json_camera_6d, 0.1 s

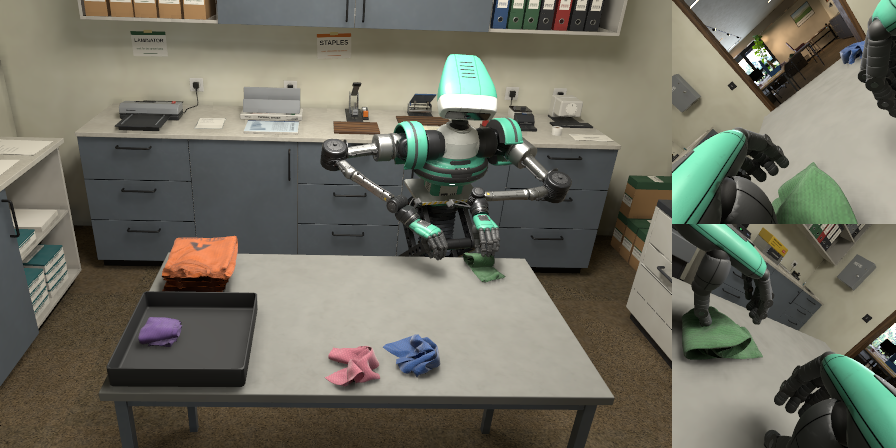R 347 106 1983, 24 95 22, 74 -3 -67, 26, tips 15 27 124, 21 67 125, 4 67 125, -13 68 121, -27 70 110. L 507 98 2000, 0 100 1, -8 -1 100, 62, tips 15 -8 124, 21 -85 125, 4 -85 125, -13 -85 121, -28 -86 110. Base. Camera 1012, 3 -90 -44
{"right": {"position": [0.347, 0.106, 1.983], "rotation": [0.624, -0.319, 0.713, 0.745, -0.033, -0.667], "gripper": 0.026, "thumb": [0.015, 0.027, 0.124], "index": [0.021, 0.067, 0.125], "middle": [0.004, 0.067, 0.125], "ring": [-0.013, 0.068, 0.121], "little": [-0.027, 0.070, 0.110]}, "left": {"position": [0.507, 0.098, 2.000], "rotation": [-0.997, -0.002, -0.080, -0.080, -0.014, 0.997], "gripper": 0.062, "thumb": [0.015, -0.008, 0.124], "index": [0.021, -0.085, 0.125], "middle": [0.004, -0.085, 0.125], "ring": [-0.013, -0.085, 0.121], "little": [-0.028, -0.086, 0.110]}, "base": [0.000, 0.000, 0.000]}

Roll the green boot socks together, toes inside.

{"right": {"position": [0.347, 0.106, 1.983], "rotation": [0.624, -0.319, 0.713, 0.745, -0.033, -0.667], "gripper": 0.025, "thumb": [0.015, 0.027, 0.124], "index": [0.021, 0.067, 0.125], "middle": [0.004, 0.067, 0.125], "ring": [-0.013, 0.068, 0.121], "little": [-0.027, 0.070, 0.110]}, "left": {"position": [0.507, 0.097, 2.003], "rotation": [-0.997, -0.004, -0.081, -0.081, 0.031, 0.996], "gripper": 0.057, "thumb": [0.015, -0.012, 0.124], "index": [0.021, -0.084, 0.125], "middle": [0.004, -0.084, 0.125], "ring": [-0.013, -0.081, 0.121], "little": [-0.028, -0.085, 0.109]}, "base": [0.000, 0.000, 0.000]}
